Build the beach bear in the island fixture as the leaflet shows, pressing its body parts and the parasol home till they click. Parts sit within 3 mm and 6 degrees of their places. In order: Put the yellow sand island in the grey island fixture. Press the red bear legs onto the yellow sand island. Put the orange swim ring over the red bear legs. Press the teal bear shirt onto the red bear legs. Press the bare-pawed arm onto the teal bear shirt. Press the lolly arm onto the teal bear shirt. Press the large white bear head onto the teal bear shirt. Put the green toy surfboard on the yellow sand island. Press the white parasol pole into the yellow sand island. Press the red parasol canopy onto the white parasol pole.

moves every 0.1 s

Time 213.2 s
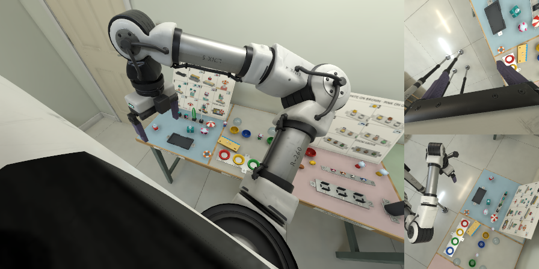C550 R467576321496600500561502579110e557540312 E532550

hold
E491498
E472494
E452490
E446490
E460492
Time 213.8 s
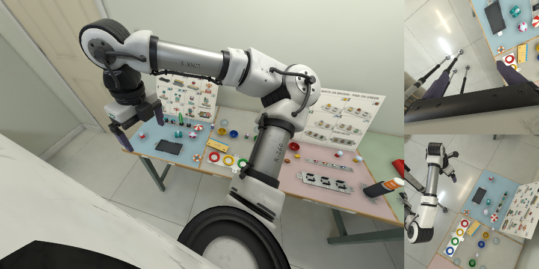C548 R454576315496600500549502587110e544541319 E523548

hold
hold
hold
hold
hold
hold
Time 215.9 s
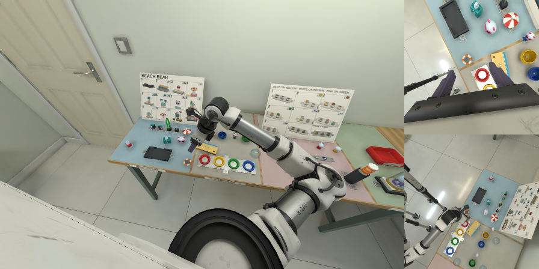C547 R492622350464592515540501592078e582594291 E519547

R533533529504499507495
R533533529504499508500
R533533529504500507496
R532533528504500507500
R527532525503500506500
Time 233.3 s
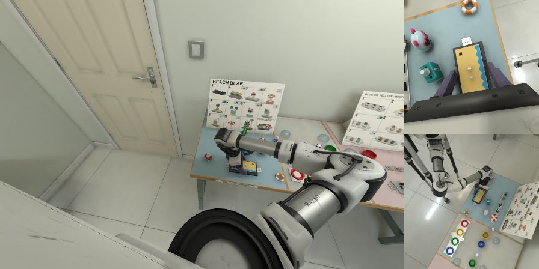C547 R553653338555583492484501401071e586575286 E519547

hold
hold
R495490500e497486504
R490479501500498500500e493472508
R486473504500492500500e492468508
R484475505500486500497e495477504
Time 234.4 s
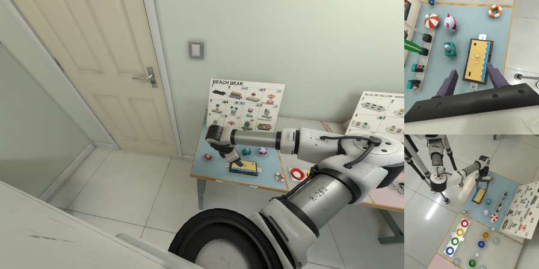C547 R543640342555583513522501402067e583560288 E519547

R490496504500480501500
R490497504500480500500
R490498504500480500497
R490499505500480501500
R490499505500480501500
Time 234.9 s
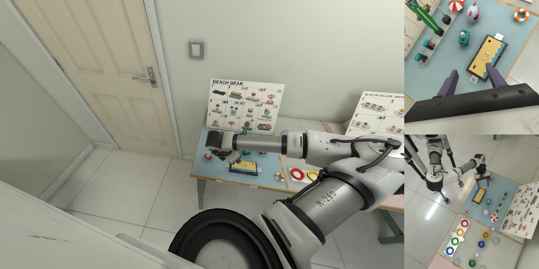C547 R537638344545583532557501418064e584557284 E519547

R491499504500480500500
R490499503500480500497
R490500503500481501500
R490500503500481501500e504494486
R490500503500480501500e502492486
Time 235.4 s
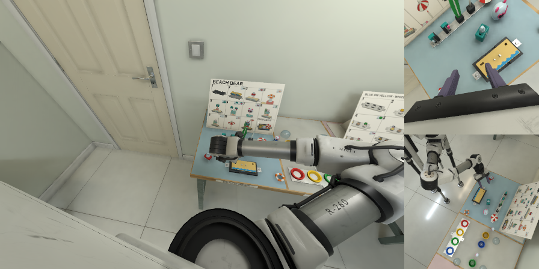C547 R532638346531583545582500442061e586554278 E519547

R490500503500480500500
R490500503501480500500
R490500503500480501496
R490500503500480501500e508509481
R490499503500480500495e510513481
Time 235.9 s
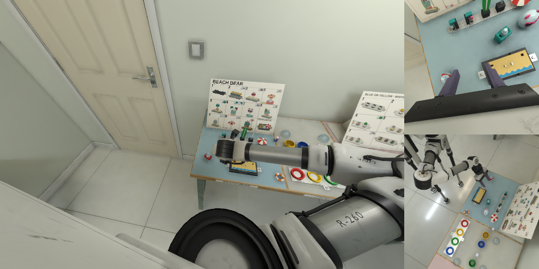C547 R527638347514584553597500475055e588552270 E519547

R489500502500480500500e507507484
R489500502500480500500e503496488
R490500502500480501500e500491488
R490500502500480501497e500492489
R490500501500480501500e503503488
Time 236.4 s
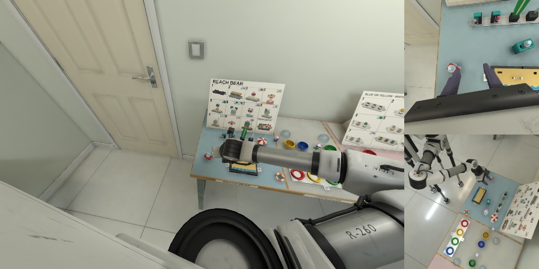C547 R522638348494584554600500510053e590552264 E519547

R489500501500480500500e504505491
R490499501500480500500
R490500501500480500497e499494497
R489500501500480500500e501499498
R490500501500480501500e503507497
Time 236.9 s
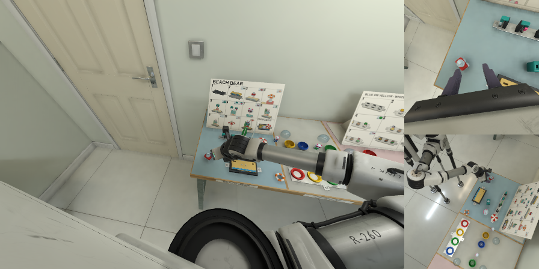C547 R517638349476584549590500544050e590552261 E519547

R490500500500480501500e501501499
R490501500501480500500
R489502500501480500500
R489505501500481500497
R491510501500485500500
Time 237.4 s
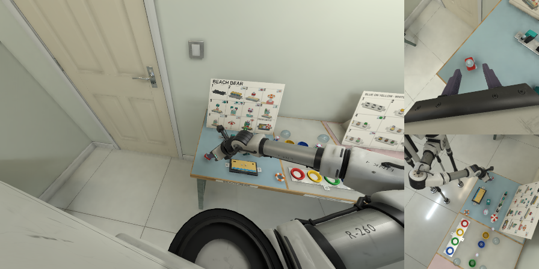C547 R512639349462584540572500569050e590552264 E519547

R493513502500490500500
R496509501
hold
hold
R500500500
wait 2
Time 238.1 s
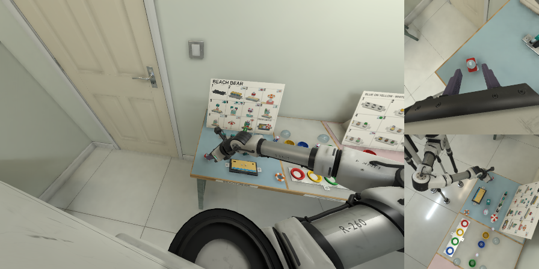C547 R510642349459584536566500575047e590556266 E519547

R496505503500499500497
R492512507500499500493
R490517509500499500500
R491519509500499500500
R493516506
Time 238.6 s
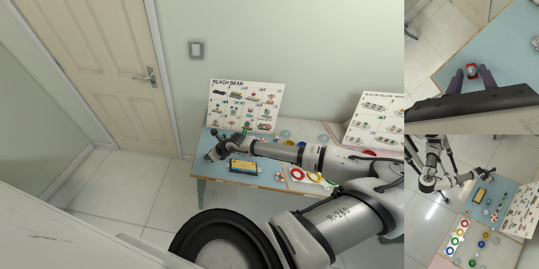C547 R506649353458584535564500577040e589560273 E519547

R496511503
R499505501
hold
hold
R500500500500500500461
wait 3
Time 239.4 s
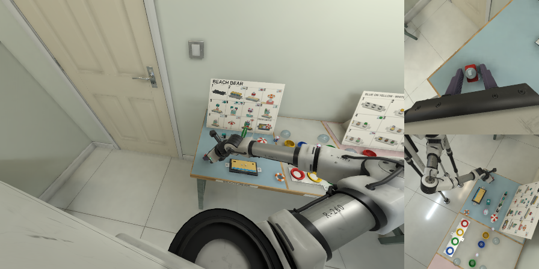C547 R506651353458584535565500576037e589563275 E519547

hold
hold
hold
hold
R500488500
R501477500500501500500
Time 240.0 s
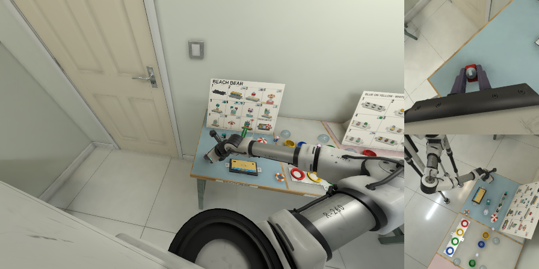C547 R506650353458584535565500576024e589562275 E519547

R505469499500507499500
R509470499500514499500
R512477499500519500500
R513485499500520500500
R514491499500520500500
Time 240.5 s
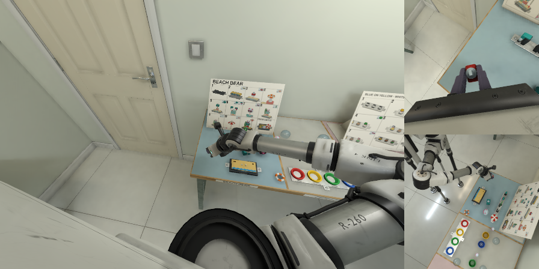C547 R510637353468584544581500559024e589552268 E519547

R513493499500520500500
R513496498500521500500
R513497498500521500500
R514498498500520500500e502504497
R514499498500520500500
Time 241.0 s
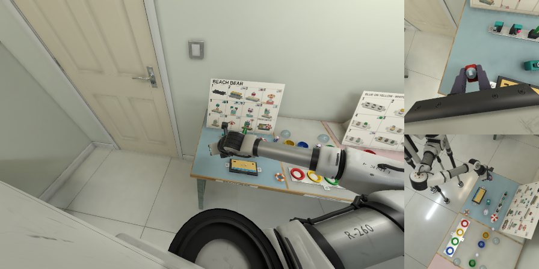C547 R516635352483584552595500530024e590554265 E519547

R514500497500520499500
R514500497499521499500
R514500497499520500500
R513500497500520500500
R514500496500520500500
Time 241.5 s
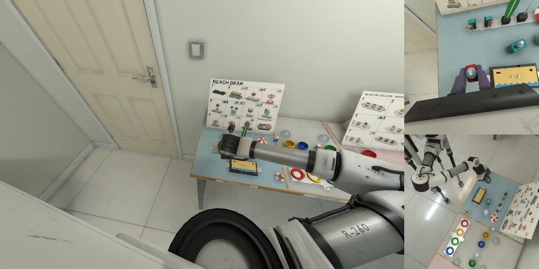C547 R524635350504584554600500491024e591558266 E519547

R514500497500521499500
R514500496500521499500
R513500496500520499500e497500512
R514500496500520500500e496499511
R514500496499520500500
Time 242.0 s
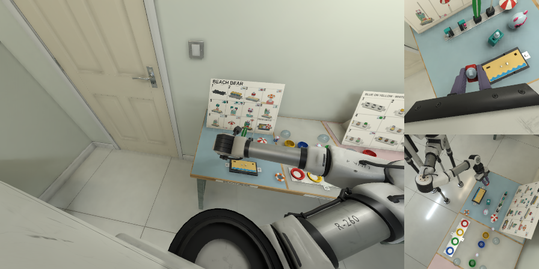C547 R531635348524584550590500457024e590559271 E519547

R514500495499520500500
R513500495500520499500
R513500495500520499500
R513500495500521500500
R513500495500521500500
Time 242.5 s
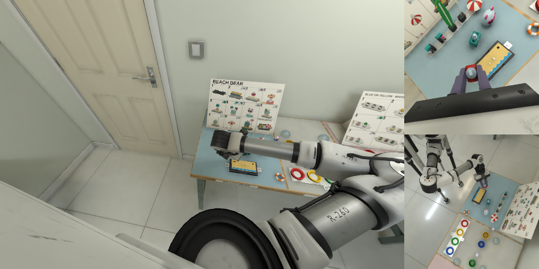C547 R538635346539584538569500428024e589561276 E519547

R512500495500520499500
R512500495499520499500
R512500494499520500500
R512500494500520500500
R512500494500520500500e497500506
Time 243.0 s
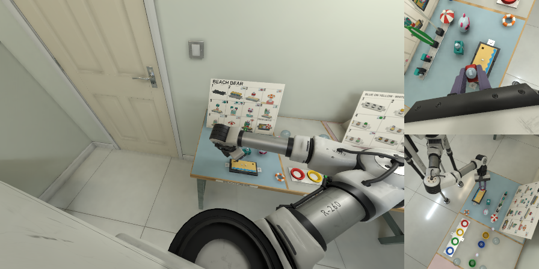C547 R544635343550584522539500408024e587563280 E519547

R512500494500520499500e494488508
R512500494500521499500e494486508
R511501494500521500500e496494506
R511504494499520500500e499501504
R510508494499519500500e497499506
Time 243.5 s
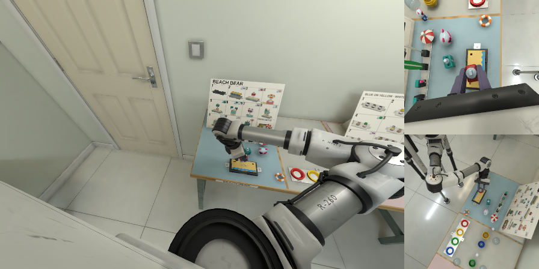C547 R550635340555584504507500400024e585560283 E519547

R509511495500518500500e496494506
R507516496500514500500e497498506
R504518498500508500500e499506505
R501514499
hold
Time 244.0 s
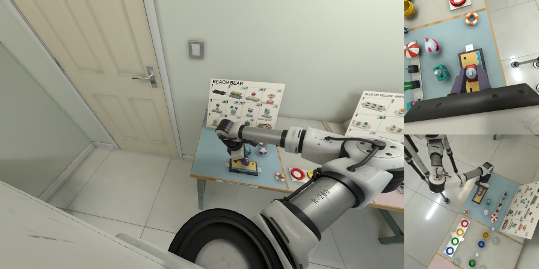C547 R553642338554584491484500401024e584561286 E519547

hold
hold
R500502501
R501505501
R501506501
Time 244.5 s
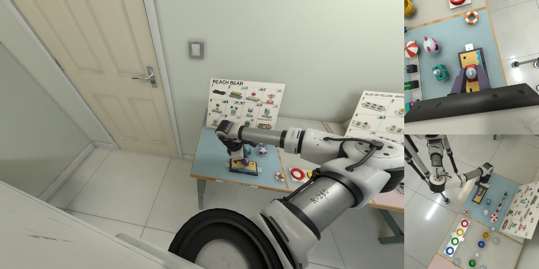C547 R553643339554584491484500401024e584561286 E519547

R500506500
R500506500
R500506500
R500504500
hold
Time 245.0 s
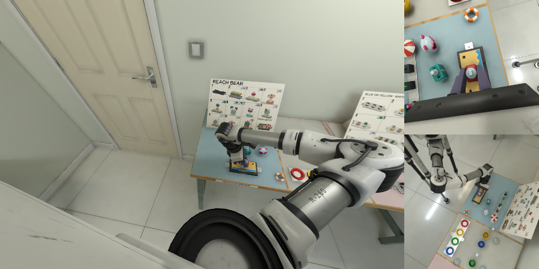C547 R553646339554583491484500401024e584563287 E519547

hold
R500505500
R500507500
R500509500
R501512500
hold
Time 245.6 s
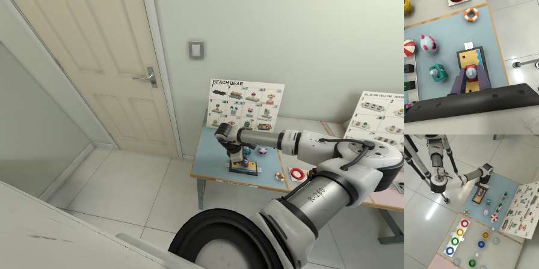C547 R554647339555583492484501401024e584564288 E519547

R501510500
R500504500
R500498500
R500496500
R500496500
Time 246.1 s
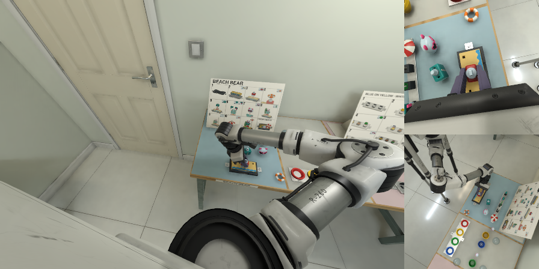C547 R553646338554584491484500401024e584563287 E519547

hold
hold
hold
R500502500
R500503500500500500516
R500503500
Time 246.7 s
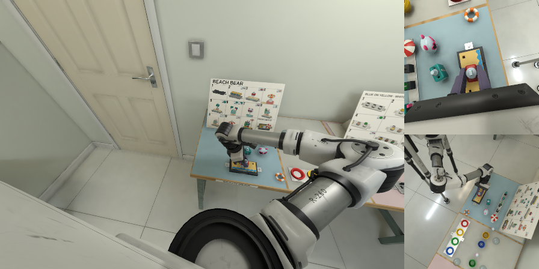C547 R553646339554584491484500401024e584563287 E519547

hold
hold
hold
hold
hold
hold
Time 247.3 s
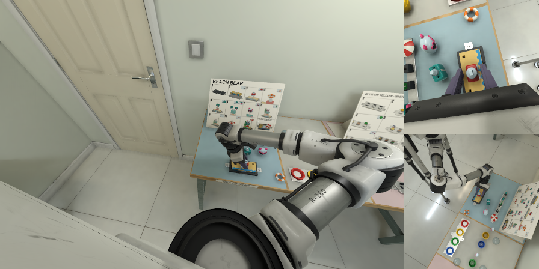C547 R553646339554584491484500401040e584563287 E519547

R502488499500499500500
R505478498500497500505
R515477493500491500500
R523485489500484500509
R529493485500480500500
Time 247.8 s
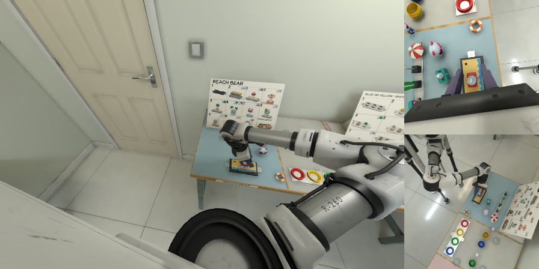C547 R557639337555584496493500400040e587556278 E519547

R530497485500480500514
R530500485500480501500
R530500486501480501504e508496443
R530500485501479500500e506499439
R529500485501479500504e501498440
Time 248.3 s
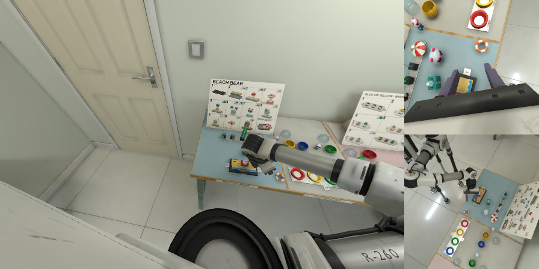C547 R573638329552584515528500404058e591552250 E519547

R529501486500479500500e499507438
R529504487500480500504e497512441
R528514490501482501500
R526523494501485500500
R518527498500491500500
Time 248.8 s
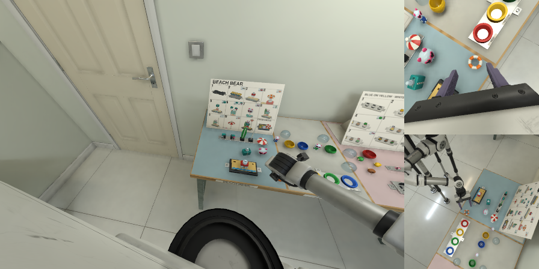C547 R589643323543584533561500421066e590557225 E519547

R510523502
R504513502
R501505501
hold
hold
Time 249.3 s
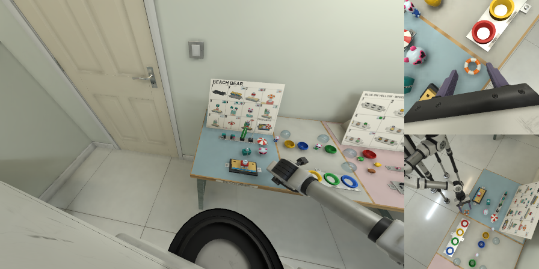C547 R592649323542584534563500423066e591561224 E519547

R506505504500499500493
R511510507
R510513507
R505512505
R502507502
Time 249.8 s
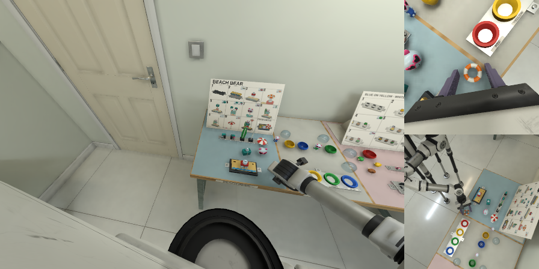C547 R595654326542584535564500423059e592565226 E519547

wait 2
R500500500500500500460
R500500500500500500460
R500500500500500500460
R500500500500500500460
R500500500500500500490
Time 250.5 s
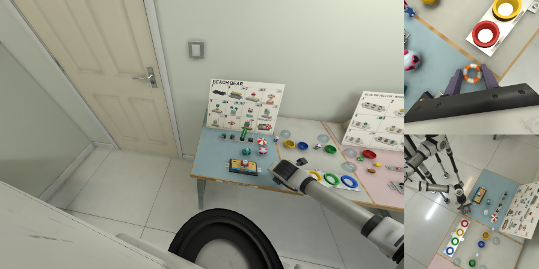C547 R595654326542584535564500423043e592565226 E519547

R500500500500500500490
R500500500500500500490
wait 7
R500488500e498488498
R498475500500499500500e495477497
R490463503500495500500e492467497
R481459507500490500500
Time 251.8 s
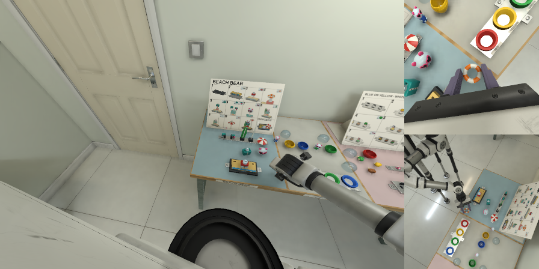C547 R593643327540584537567500426043e590557226 E519547

R469467512500485500500e494479498
R461479514500481500500e500502497
R457490516500480501500e504508501
R457493516501479501500e502503508
R456495516501479500500e502496513
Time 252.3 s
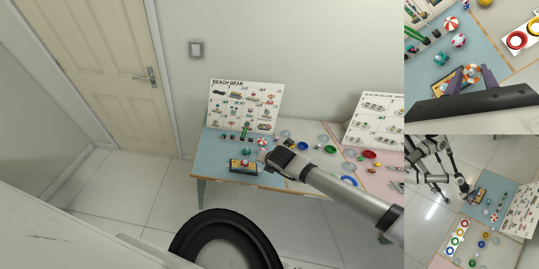C547 R572635334526584548588500452043e590554226 E519547

R455495515500479500500
R457495514500480500500
R459496513500481500500
R469503510500485501500
R480509507500491501500e503505513
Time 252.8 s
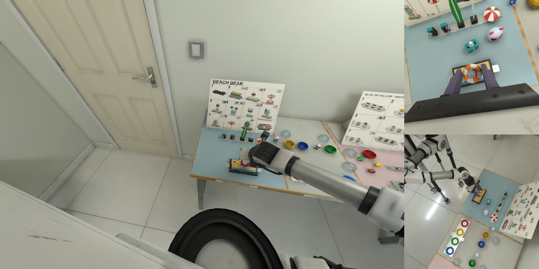C547 R554634340511584553598499480043e591553235 E519547

R490509503500496501500
hold
hold
hold
R502504500
R502508499
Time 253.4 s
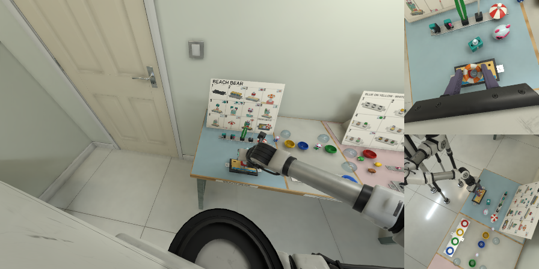C547 R552636341509584553599500483043e592554237 E519547

R502509499
R501507499
R501508500
R500509500
R500509500
